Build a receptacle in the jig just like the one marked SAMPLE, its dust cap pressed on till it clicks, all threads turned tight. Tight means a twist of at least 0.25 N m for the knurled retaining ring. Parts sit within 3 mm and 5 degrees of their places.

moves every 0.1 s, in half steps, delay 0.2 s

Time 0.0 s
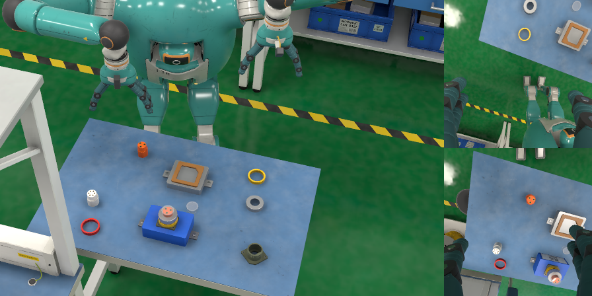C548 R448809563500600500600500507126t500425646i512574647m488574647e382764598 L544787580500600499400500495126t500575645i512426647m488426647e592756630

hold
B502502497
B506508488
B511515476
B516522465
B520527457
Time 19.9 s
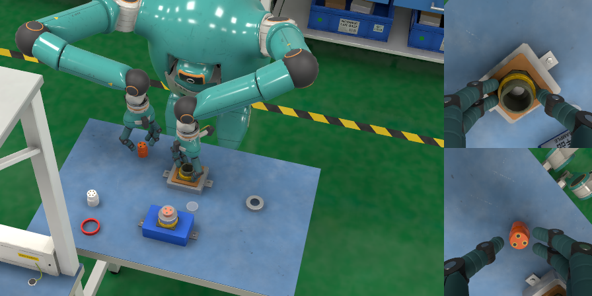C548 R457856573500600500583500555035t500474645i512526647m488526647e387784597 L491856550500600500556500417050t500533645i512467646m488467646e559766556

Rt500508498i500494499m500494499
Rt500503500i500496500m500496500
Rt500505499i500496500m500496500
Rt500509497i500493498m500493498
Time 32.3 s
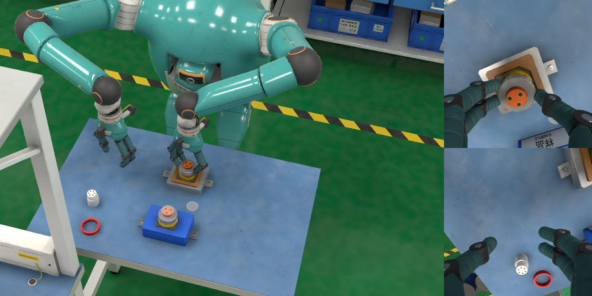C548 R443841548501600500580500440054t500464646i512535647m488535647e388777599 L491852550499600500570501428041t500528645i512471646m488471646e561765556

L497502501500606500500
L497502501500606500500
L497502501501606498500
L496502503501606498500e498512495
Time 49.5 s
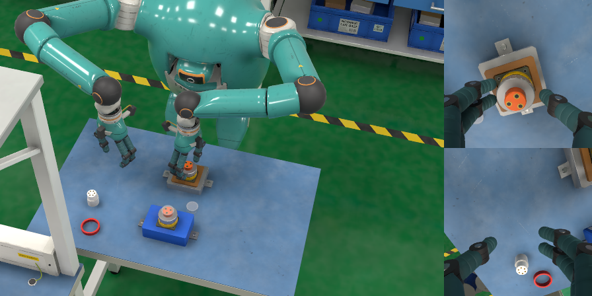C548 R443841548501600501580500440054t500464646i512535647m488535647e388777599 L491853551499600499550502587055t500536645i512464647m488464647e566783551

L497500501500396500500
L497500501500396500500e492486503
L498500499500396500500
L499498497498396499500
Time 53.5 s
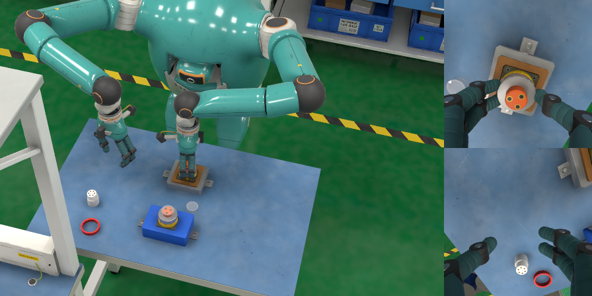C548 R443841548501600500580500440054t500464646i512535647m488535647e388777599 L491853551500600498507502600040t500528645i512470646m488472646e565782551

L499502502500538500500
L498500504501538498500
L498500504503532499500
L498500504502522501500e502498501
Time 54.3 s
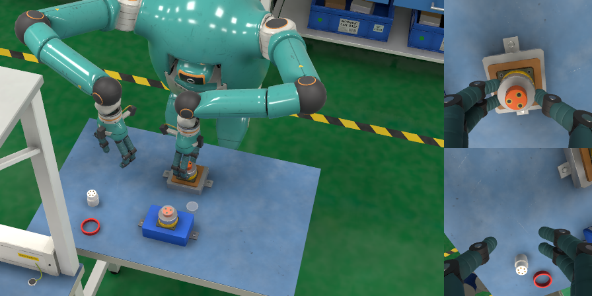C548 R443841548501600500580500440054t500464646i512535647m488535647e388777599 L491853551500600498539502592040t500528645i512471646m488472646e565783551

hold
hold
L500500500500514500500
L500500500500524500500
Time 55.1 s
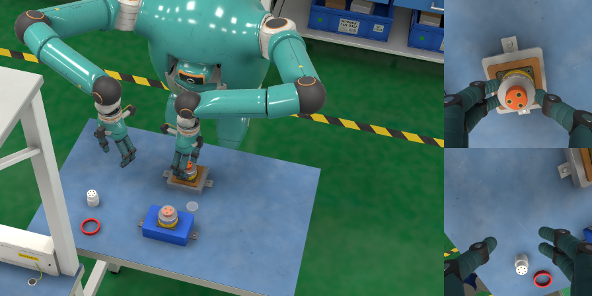C548 R443841548501600500580500440054t500464646i512535647m488535647e388777599 L491853550500600498548502588040t500528645i512471646m488472646e565783551

L499496502500504500500t500501500i500501500m500501500
Lt500502500i500499500m500499500
L499494502t500503500i500498500m500497500
L500482500t500503500i500497500m500496500
R503500499 L501468498t500507500i500493500m500492500
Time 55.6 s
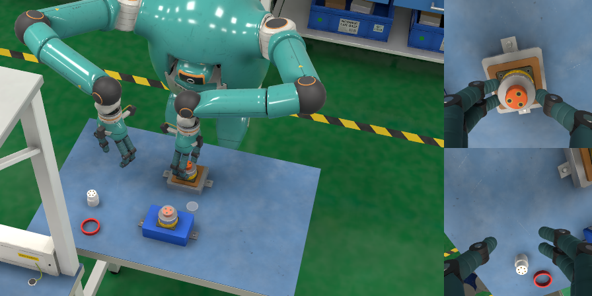C548 R443841548501600501580500440054t500464646i512535647m488535647e388777599 L491853551500600498549502587044t500531645i512468647m488470647e565783551

R512504494 L511460496t500507501i500494500
R526508488 L525460494503500499500m500495500
R553510477 L547464490
R576512463e564504451 L570472485
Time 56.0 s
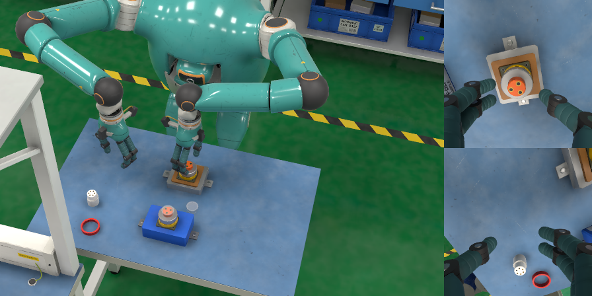C548 R446842547501600501580500440054t500464646i512535647m488535647e390778597 L494844550500600498549502587058t500538646i512463647m488463647e569780552

R587516458e575502450 L579480483503500499500t500501500
R592518458 L582486482
R591520459 L582492482
R589520459497500501500 L582496482
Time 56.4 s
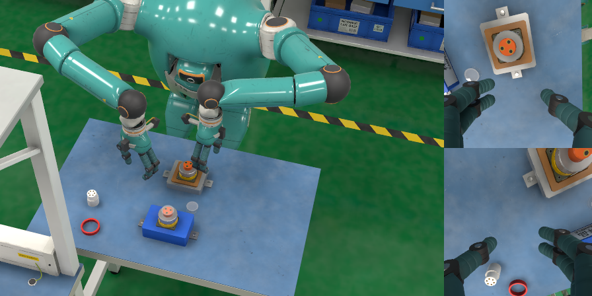C548 R462844540500600501580500440054t500464646i512535647m488535647e401778589 L508840547500600499549501587060t500539646i512462647m488462647e580778556

R589522459 L581498484
R591524459e597520474 L579500483
R580524463 L572504484
R568524469 L562504488
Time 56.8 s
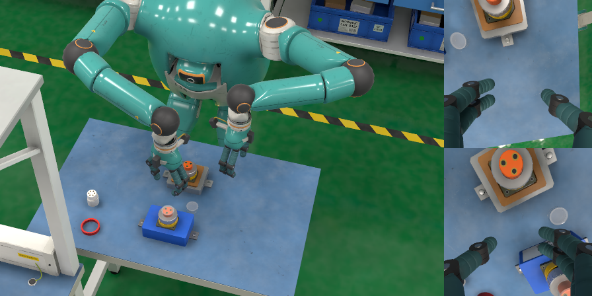C548 R482849531500600501580501440054t500464646i512535647m488535647e421784579 L526839543500600500549500587060t500539646i512462647m488462647e596779564

R549524477 L543504490
R529518485 L525504494
L512502497
R503502499
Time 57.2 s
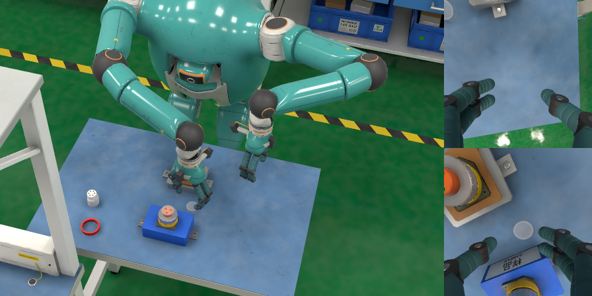C548 R495854525500600500580500440054t500464646i512535647m488535647e440789576 L538840540500600500549500587060t500539646i512462647m488462647e606780571

hold
R500500500500498500500
hold
hold
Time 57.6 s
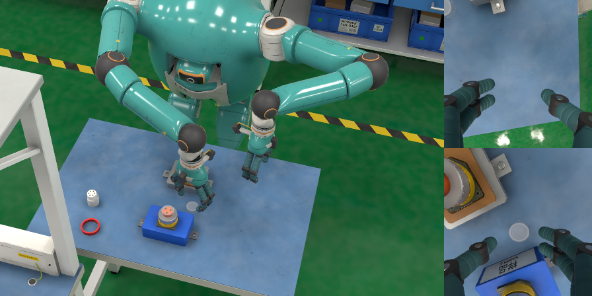C548 R496855525500600500580500440054t500464646i512535647m488535647e442790576 L539840540500600500549500587060t500539646i512462647m488462647e607780572

R500510500t500501500i500499500m500499500
R500518500t500505499i500496499m500496499
R502526501t500504500i500496500m500496500
R502528501t500505499i500496499m500496499
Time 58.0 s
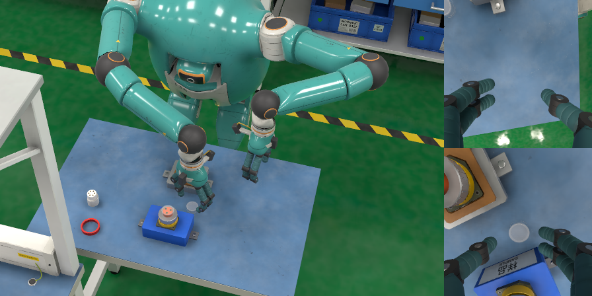C548 R496856524500600500581500441053t500464646i512534647m488534647e442791576 L539840540500600500549500587060t500539646i512462647m488462647e607780572

R499524502t500512497i500491498m500491498
R500516500t500507500i500493500m500493500
R500510500t500510501i500489501m500489501
Rt500501501i500500501m500500501
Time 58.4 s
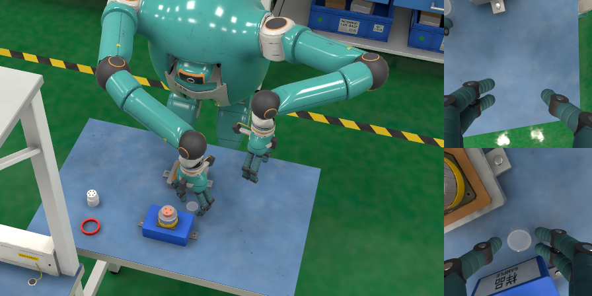C548 R496862525500600500581500441037t500473644i512527645m488527645e442794576 L539840540500600500549500587060t500539646i512462647m488462647e607780572

Rt500508498i500494499m500494499
Rt500516494i500488496m500488496
Rt500523491i500481494m500481494
Rm500482494
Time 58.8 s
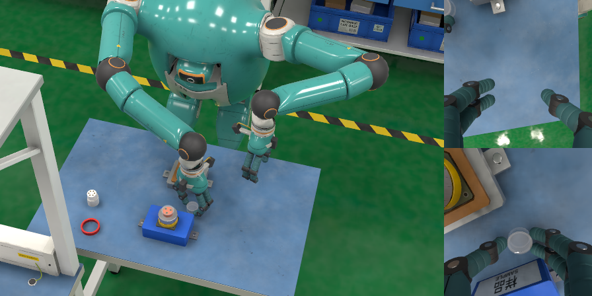C548 R496863525500600500581500441027t500479644i512522646m488523646e442795576 L539840540500600500549500587060t500539646i512462647m488462647e607780572

Rm500482494
hold
R500498500
R500484500
R499466502
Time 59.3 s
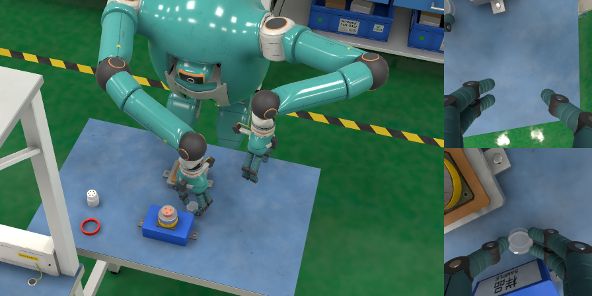C548 R496863525500600500581500441023t500481644i512520646m488521646e442795576 L539840540500600500549500587060t500539646i512462647m488462647e607780572

R498452508e491464505
R497446521 Le497492501
R493444541
R489448559
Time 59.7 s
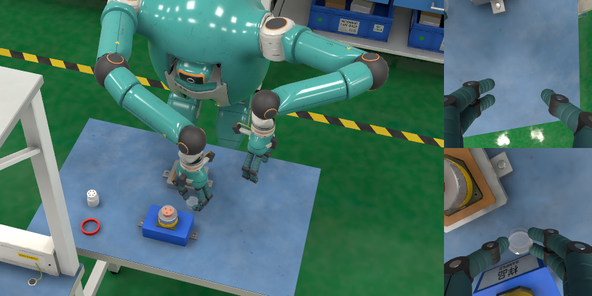C548 R496856525500600500581500441023t500481644i512520646m488521646e441790576 L539840540500600500549500587060t500539646i512462647m488462647e607780572

R487460569
R488470570
R491482565
R492494554
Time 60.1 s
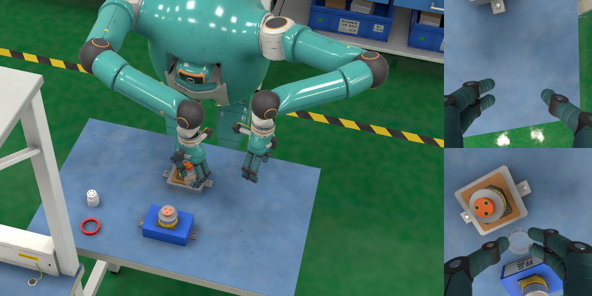C548 R494845537500600499581500441023t500481644i512520646m488521646e431781578 L539840540500600500549500587060t500539646i512462647m488462647e607779572

R492502539e481490507
R496506522e488492506
R499504511
hold
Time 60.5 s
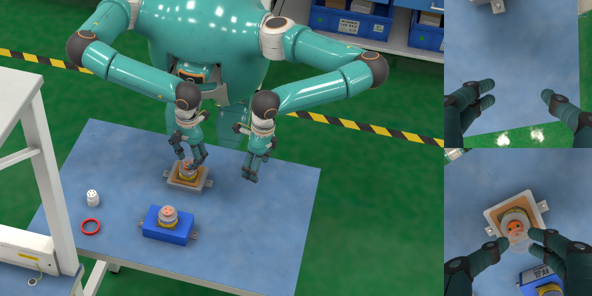C548 R492843549500600499581500441023t500481644i512520646m488521646e424777580 L539840540500600500549500587060t500539646i512462647m488462647e607779572

hold
hold
hold
R499504502499500497500
R501506503497500496500
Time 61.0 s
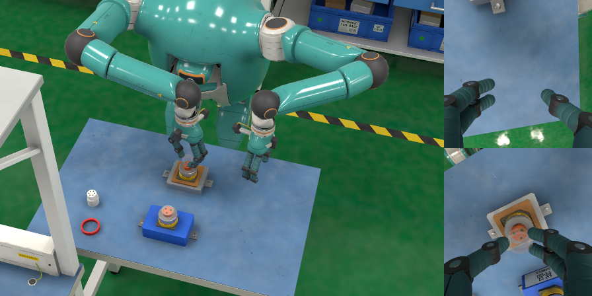C548 R491844550500600500581500441023t500481644i512520646m488521646e423777581 L539840540500600500549500587060t500539646i512462647m488462647e607780572

R499508502
R499508502498500499500
R500510500
R500510500
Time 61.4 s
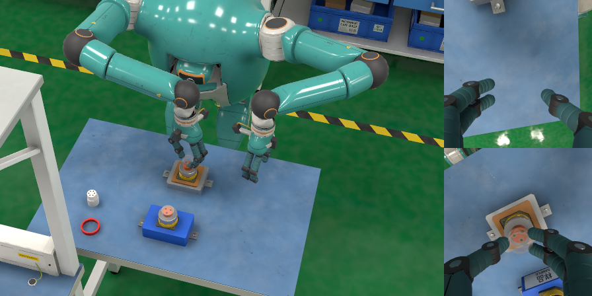C548 R491845551501600499581498441023t500481644i512520646m488521646e422777581 L539840540500600500549500587060t500539646i512462647m488462647e607780572

R502510501
R502510501
R500512500
R500512500
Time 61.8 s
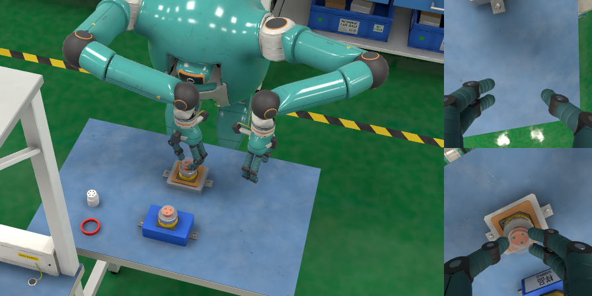C548 R492847551502600498580498441023t500481644i512520646m488521646e422778581 L539840540500600500549500587060t500539646i512462647m488462647e607780572

R500510500
R500510500
R500510500
R500514500
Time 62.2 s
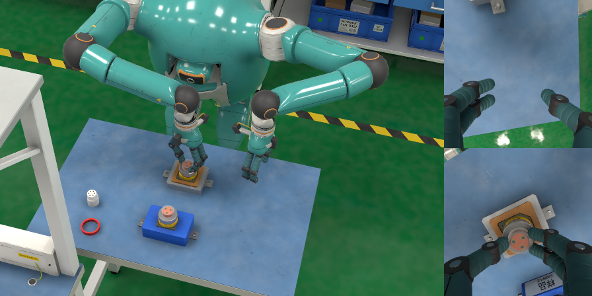C548 R492849551502600498580498441023t500480644i512520646m488521646e422780580 L539840540500600500549500587060t500539646i512462647m488462647e607780572

R500518500
R499522502
hold
R501500498500500500500
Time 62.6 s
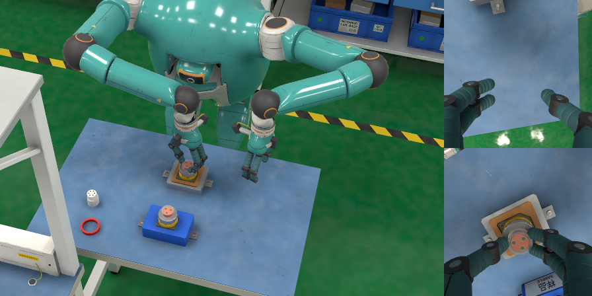C548 R492850551502600498580497441023t500480644i512520646m488521646e422780580 L539840540500600499549500587060t500539646i512462647m488462647e607780572

R500500500
hold
hold
hold
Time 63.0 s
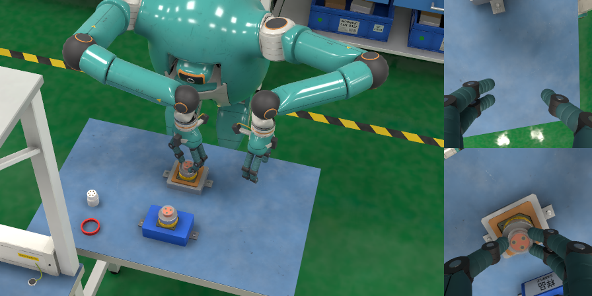C548 R492849551502600497580497441023t500480644i512520646m488521646e422780580 L539840540500600500549500587060t500539646i512462647m488462647e607780572

hold
R500502500503500499500t500516494i500487496m500487496
Rt500505498i500496499m500495499
R500500500t500499500i500501500m500501500
R500498500t500498500i500502500m500502500
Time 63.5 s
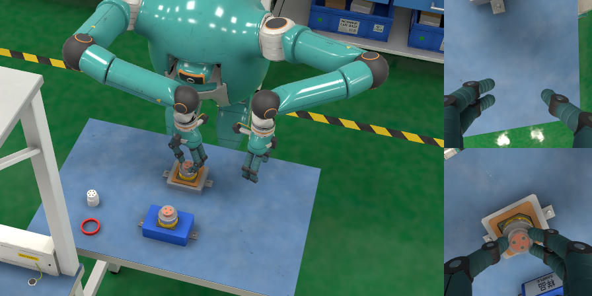C548 R492849551502600498580497441023t500480644i512520646m488521646e421780580 L539840540500600500549500587060t500539646i512462647m488462647e607780572

R500490500t500497500i500503500m500503500
R499480502t500496500i500504500m500504500
R493470505t500492501i500507500m500507500
R486464511501500503500m500505500
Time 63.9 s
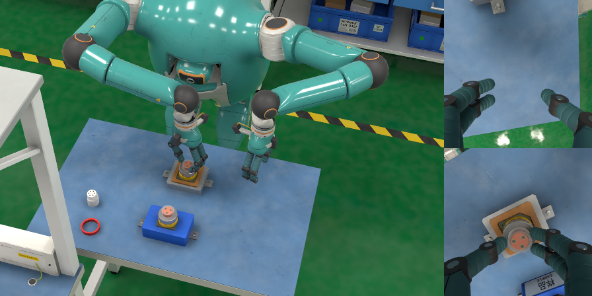C548 R492847551502600498580497441031t500477644i512524646m488524646e421779580 L539840540500600500549500587060t500539646i512462647m488462647e607780572

R472460522503500504500
R460458532504500502500
R455458538t500499500m500501500
R454458540504500502500t500499500e455470529
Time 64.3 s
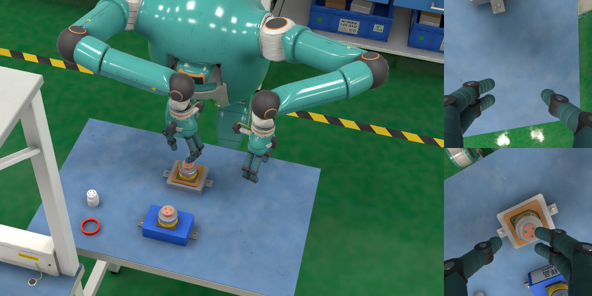C548 R487840555501600499580499441042t500470645i512530646m488529646e418776582 L539840540500600500549500587060t500539646i512462647m488462647e607780572

R458460535e459472529
R464464529e465480526
R474470521e475486519
R485478513e485490513
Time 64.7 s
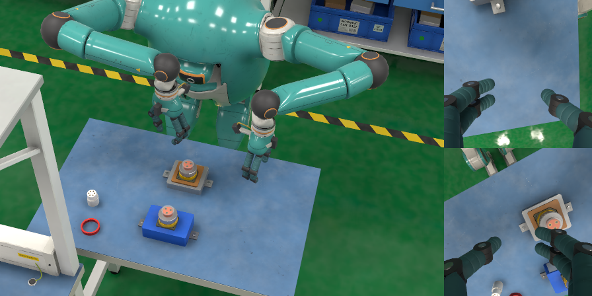C548 R477831563500600501581500441044t500469645i512530646m488530646e408770588 L539840540500600500549500587060t500539646i512462647m488462647e607780572

R493488505e495492506
hold
hold
hold
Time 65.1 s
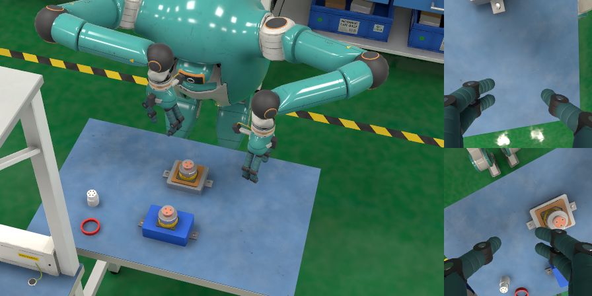C548 R474827565500600501580500441044t500469645i512530646m488530646e404767592 L539840540500600500549500587060t500539646i512462647m488462647e607779572

hold
hold
hold
hold
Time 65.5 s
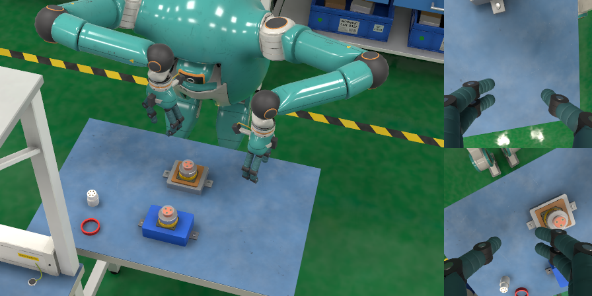C548 R474827565500600501580501441044t500469645i512530646m488530646e404767592 L539840540500600500549500587060t500539646i512462647m488462647e607779572

hold
hold
hold
hold
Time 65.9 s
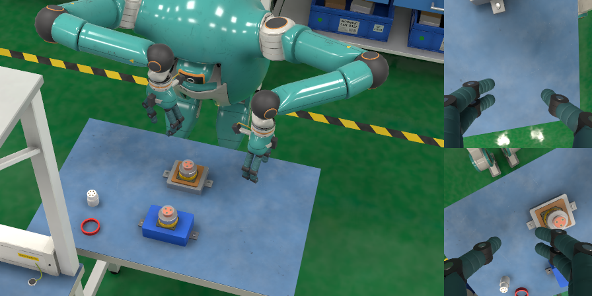C548 R474827565500600501580501441044t500469645i512530646m488530646e404767592 L539840540500600500549500587060t500539646i512462647m488462647e607779572

done
